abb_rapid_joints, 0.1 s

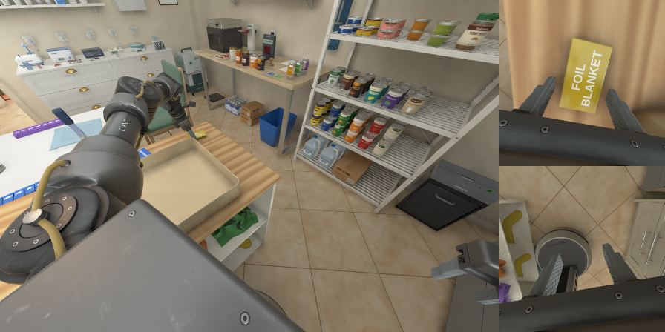R joints 124 42 -117 134 -71 15 -1, 404 -273 140, 1 0 -100, 1 -100 0, 60. L joints 96 54 -133 32 -56 43 -123, 556 707 27, 23 -11 -97, -42 -91 0, 74. Torso joints 689. Base. Head 34 46. Camera 117 45 546, 58 39 -72, 56 -83 0
T_ROB_R: MoveAbsJ [123.6,41.6,-116.5,134.4,-70.8,14.5,-0.8], vmax, fine, tool0;
T_ROB_R: g_MoveTo 59.9;
T_ROB_L: MoveAbsJ [95.7,53.8,-132.6,31.7,-56.1,42.7,-123.2], vmax, fine, tool0;
T_ROB_L: g_MoveTo 74.3;
Set_torso [689.0];
Set_base [0.0,0.0,0.0];
Set_head [34.0,46.1];

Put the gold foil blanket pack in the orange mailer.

T_ROB_L: MoveAbsJ [94.6,53.6,-132.4,31.2,-55.1,43.1,-123.0], vmax, fine, tool0;
T_ROB_L: g_MoveTo 70.3;
